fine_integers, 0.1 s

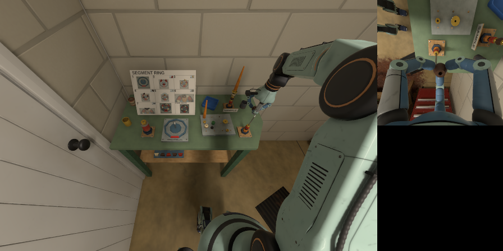R 553 -40 212, 2 8 -100, 96 -29 -1, 23, tips 0 -19 132, 17 10 132, -17 9 132. Base. Camera 42 222 713, 57 10 -82, 18 -98 0
55260,-3980,21233,-24765,-18412,-943,2278,0,-1919,13213,1729,969,13199,-1677,926,13218,0,0,0

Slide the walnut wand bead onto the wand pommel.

54763,-5911,21302,-24774,-18429,-845,832,0,-1583,13010,1313,764,12901,-1207,701,12916,-1,-1,1
